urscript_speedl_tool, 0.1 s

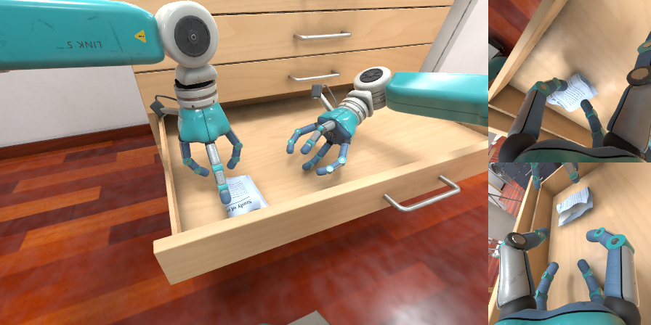R 128 273 338, -70 47 -54, 29 87 40, 58, tips 0 -45 123, 39 0 123, 0 27 123, -34 0 123. L -59 260 297, 7 100 -5, -34 7 94, 126, tips 0 102 102, 13 0 123, 0 -96 108, -34 0 123. Camera 606, 0 64 77, 100 0 0

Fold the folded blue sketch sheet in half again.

speedl(in_tool([-0.036, 0.068, -0.122, 0.00, 0.00, 0.00]), a=5) # right
rq_move(138) # right
set_thumb([0.000, 0.000, 0.000]) # right
set_index([0.000, 0.000, 0.000]) # right
set_middle([0.000, 0.000, 0.000]) # right
set_ring([0.000, 0.000, 0.000]) # right
speedl(in_tool([0.000, 0.000, 0.000, 0.00, 0.00, 0.00]), a=5) # left
rq_move(0) # left
set_thumb([0.000, 0.000, 0.000]) # left
set_index([0.000, 0.000, 0.000]) # left
set_middle([0.000, 0.000, 0.000]) # left
set_ring([0.000, 0.000, 0.000]) # left
